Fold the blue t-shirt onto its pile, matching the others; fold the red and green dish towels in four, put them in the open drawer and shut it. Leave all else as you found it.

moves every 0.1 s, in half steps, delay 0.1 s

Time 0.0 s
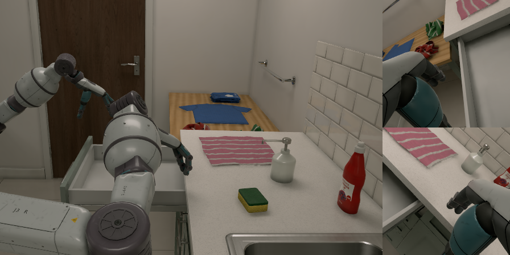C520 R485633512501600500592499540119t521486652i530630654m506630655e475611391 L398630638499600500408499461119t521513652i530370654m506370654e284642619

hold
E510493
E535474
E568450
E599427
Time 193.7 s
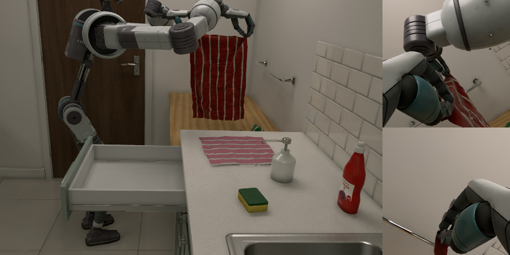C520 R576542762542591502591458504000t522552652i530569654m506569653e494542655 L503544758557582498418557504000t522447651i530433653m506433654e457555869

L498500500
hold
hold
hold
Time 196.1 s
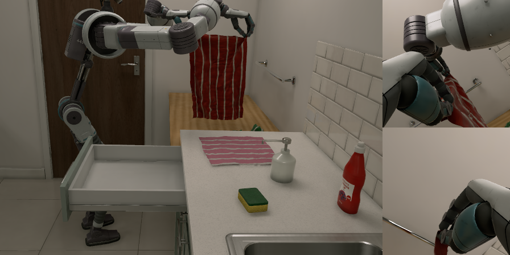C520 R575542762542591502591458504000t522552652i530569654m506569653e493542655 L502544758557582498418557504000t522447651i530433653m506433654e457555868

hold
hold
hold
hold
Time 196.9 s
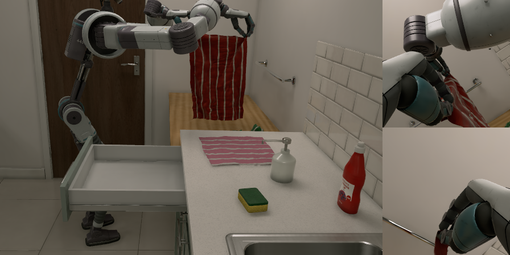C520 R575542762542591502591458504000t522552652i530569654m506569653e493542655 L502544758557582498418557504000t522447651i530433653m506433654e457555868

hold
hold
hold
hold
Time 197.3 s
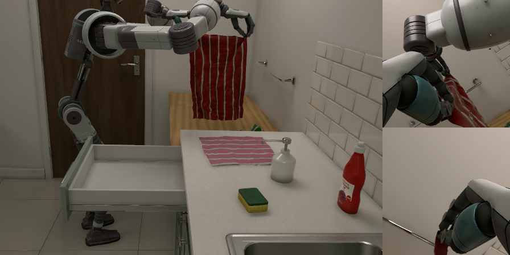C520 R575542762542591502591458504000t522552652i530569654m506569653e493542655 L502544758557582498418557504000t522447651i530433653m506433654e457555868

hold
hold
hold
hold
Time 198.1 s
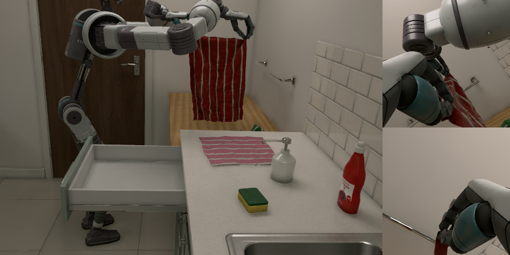C520 R574546759540591501591460504000t522552652i530569654m506569653e491543652 L501548755556583498417556503000t522447651i530433653m506433654e457549868

R489544490499500506500 L487544490501500508500e490432511
R492546525499500506500 L492544527e480464538
R495548548499500506500 L495544550497500506500e477502547
R495546550499500506500 L494544552497500506500e479526547
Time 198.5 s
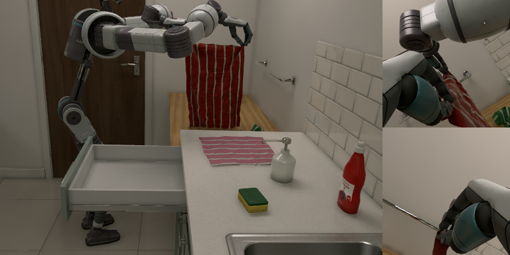C520 R572555755537593502593463504000t522552652i530569654m506569653e489546649 L498557752553585499415553504000t522447651i530433653m506433654e456536869

R496540544499500506500 L496540544499500506500e478528543
R496536538 L496536538501500506500e477526543
R496534538499500504500 L495534536e476522543
R496538542499500506500 L496536540501500504500
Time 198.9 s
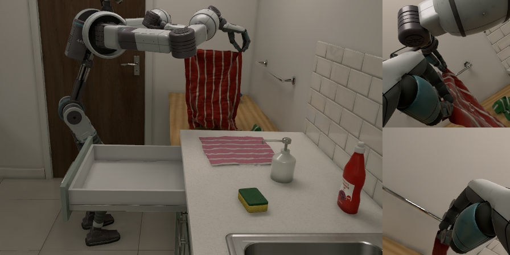C520 R571563765533594502594467504000t522552652i530569654m506569653e494548655 L497566762549587498413549503000t522447651i530433653m506433654e451541879

R497532546 L498532544499500504500
R496538544499500504500 L497536546499500506500
R496536542499500506500e519506533 L498536544
R496532540e517502533 L496534540501500504500
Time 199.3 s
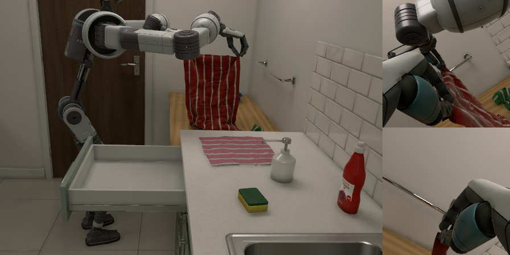C520 R570572774530595501595470504000t522552652i530569654m506569653e498550662 L496574771546589498412547504000t522447651i530433653m506433654e445547889

R496532542499498504500 L494534540501500504500e468536540
R496534542499498504500 L496532542499500504500e466542539
R498538542501500506500 L498538542499500504500e464536539
R498536544 L498536542499500504500e462522539
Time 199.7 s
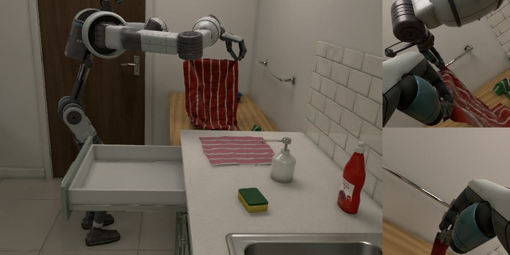C520 R569579783526596501596474505000t522552652i530569654m506569653e502552669 L495581780544590498410544504000t522447651i530433653m506433654e438555897

R498536542499500504500 L496534542
R494540542499500504500 L496538542501500504500
R496534540499500504500 L496536542501500504500
R496538542499500504500 L496536542499500504500
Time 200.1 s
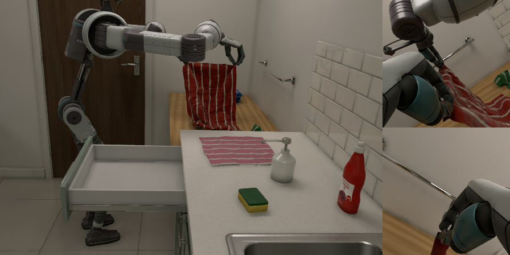C520 R568587792523597501597477504000t522552652i530569654m506569653e505555677 L494589789542591498409542504000t522447651i530433653m506433654e430560905

R498538542499500504500 L498538542499500504500e454516536
R498536542499500504500 L498538544499500504500e455512534
R496536542501500504500e511508538 L496536544499500504500e455512532
R494538538499500504500 L494534538499500504500
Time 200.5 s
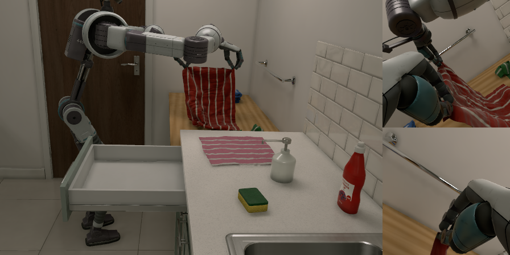C520 R567594801520598501598480505000t522552652i530569654m506569653e508558686 L494597798539592498408539504000t522447651i530433653m506433654e420563913

R498518524500500502500 L498520524
R499508508
hold
hold
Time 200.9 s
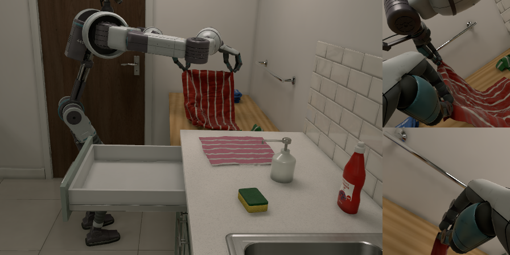C520 R567599807518598500598482504000t522552652i530569654m506569653e510559691 L493602803538593498407538504000t522447651i530433653m506433654e414566917

hold
hold
hold
R502498502 L502500502
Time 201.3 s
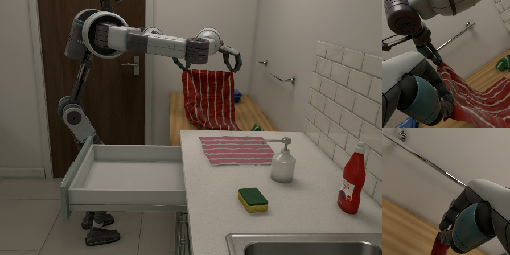C520 R567600806518598501598482504000t522552652i530569654m506569653e510559691 L493602803538593498407538504000t522447651i530433653m506433654e414566917

hold
hold
hold
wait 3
Le501512496
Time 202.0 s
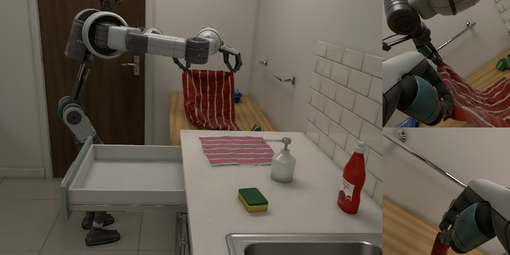C520 R567599807518598501598482504000t522552652i530569654m506569653e510559691 L493602803538593498407538504000t522447651i530433653m506433654e414566917

Le497540493
Le493562491
L500500500e492570487
Le492570485
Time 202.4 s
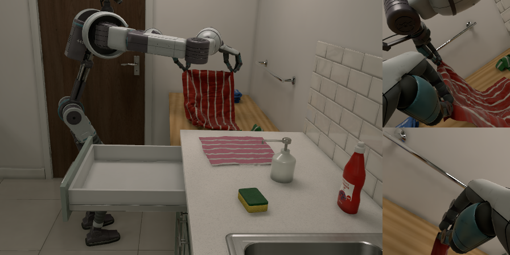C520 R567599807518598501598482504000t522552652i530569654m506569653e510559691 L493602803537593498407537504000t522447651i530433653m506433654e413573916

Le492570483
Le491570478
R500500500 Le491570476
Le492568475
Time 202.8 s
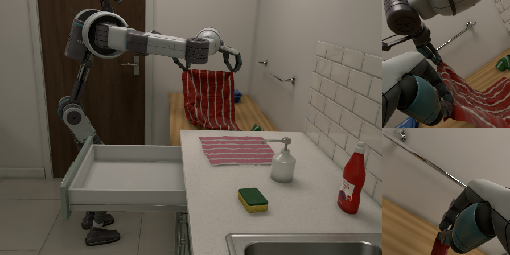C520 R567599807518598501598482505000t522552652i530569654m506569653e510559691 L493602803537593498407537504000t522447651i530433653m506433654e412588912

Le492570471
L500498500e490568468
Le491566466
Le491566462
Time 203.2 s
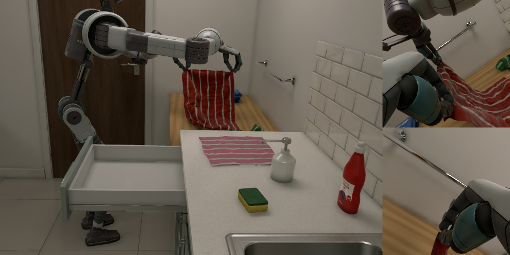C520 R567599807518598501598482504000t522552652i530569654m506569653e510559691 L493602803537593498407537504000t522447651i530433653m506433654e410602907

Le490566460
Le490564456
Le491552462
L500502500
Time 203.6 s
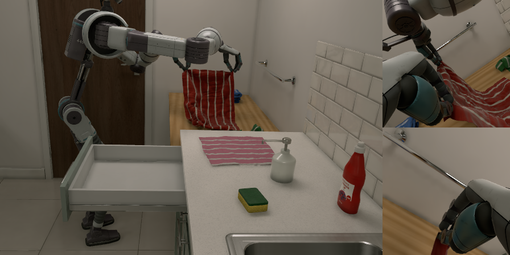C520 R567599807518598501598482504000t522552652i530569654m506569653e510559691 L493601803537593498407537504000t522447651i530433653m506433654e407616899

hold
hold
hold
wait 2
Le500518486
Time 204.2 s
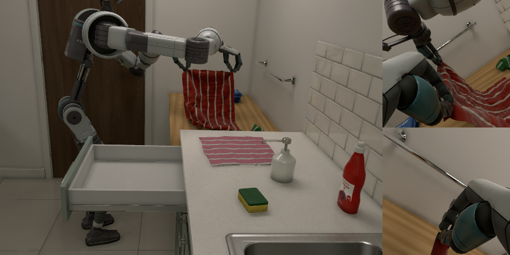C520 R567599807518598501598482504000t522552652i530569654m506569653e509559691 L493602803537593498407537504000t522447651i530433653m506433654e407619896

Le495544463
Le490562446
Le489564438
Le489562434
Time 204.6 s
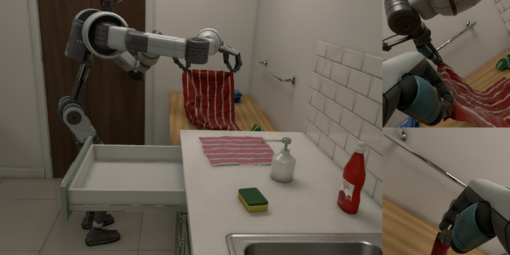C520 R567599807518598501598482505000t522552652i530569654m506569653e510559691 L493602803537593498407537504000t522447651i530433653m506433654e406627890

Le490560430
Le490556428
Le489552426
Le489548424
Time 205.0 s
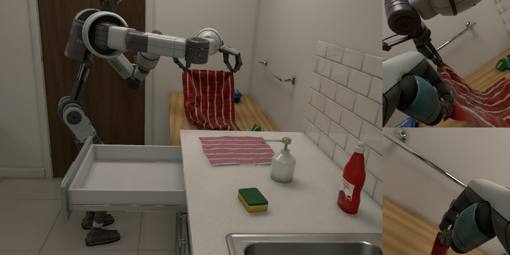C520 R567599807518598501598482504000t522552652i530569654m506569653e510559691 L493602803537593498407537504000t522447651i530433653m506433654e403640875

Le494532445
hold
hold
hold
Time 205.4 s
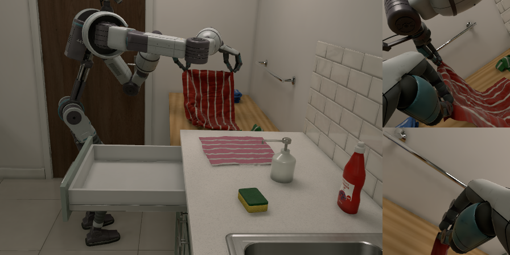C520 R567599806518598501598482504000t522552652i530569654m506569653e510559691 L493602803537593498407537504000t522447651i530433653m506433654e402647864

hold
L500500500
hold
hold
hold
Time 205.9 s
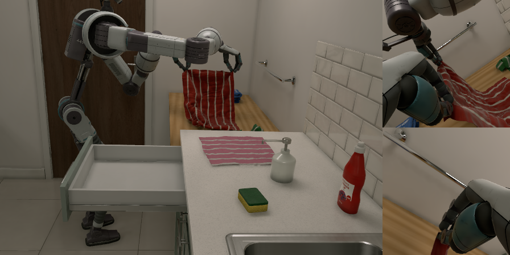C520 R567599807518598501598482504000t522552652i530569654m506569653e510559691 L493602803537593498407537504000t522447651i530433653m506433654e402647864

hold
R499514524500500502500 L499514524
R499528548499500504500 L499528548501500504500
R497538562499500506500 L499536563
R499534564499500504500 L499534564499500504500
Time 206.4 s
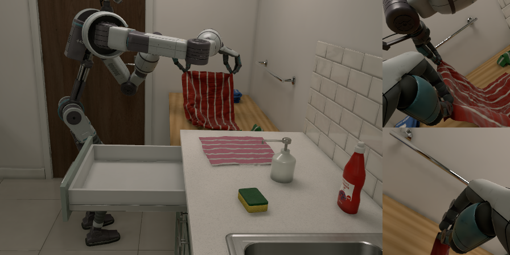C520 R566603813516599501599484505000t522552652i530569654m506569653e511561696 L493605809536593499407536504000t522447651i530433653m506433654e397647868

R497536560499500504500e508512558 L497536560499500504500
R498534556501500504500e506510555 L498534556499500504500
R498532554501500504500e504512555 L498534556499500504500
R498538556499500504500e504518557 L500534559501498506500
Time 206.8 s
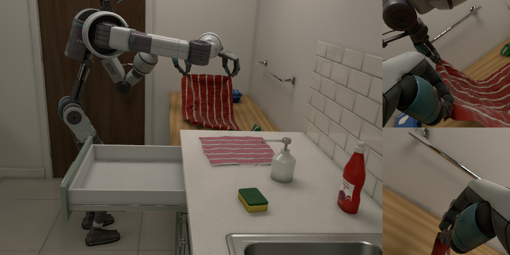C520 R566611826512599501599488504000t522552652i530569654m506569653e512564708 L492613822533594498406533504000t522447651i530433653m506433654e386648876

R498540558500500502500e502518555 L500540557501498506500
R498544556500500502500 L500544555501500506500
R498544552502500502500 L498544552499500506500
R499546550502500502500 L498546552499500506500
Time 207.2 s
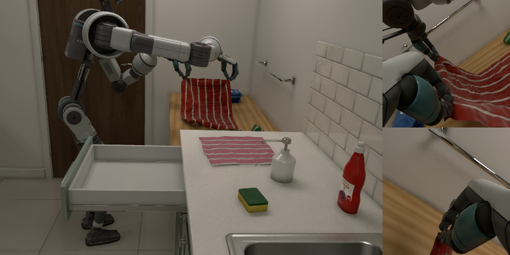C520 R565620838509600500599491504000t522552652i530569654m506569653e513568720 L492622834528596499404528504000t522447651i530433653m506433654e376648882

R499548550500500502500 L498546552501500506500
R498546552500500502500e492516553 L498546552501500506500
R496546552499500504500 L500546553501500508500
R498546552 L500548553499500508500
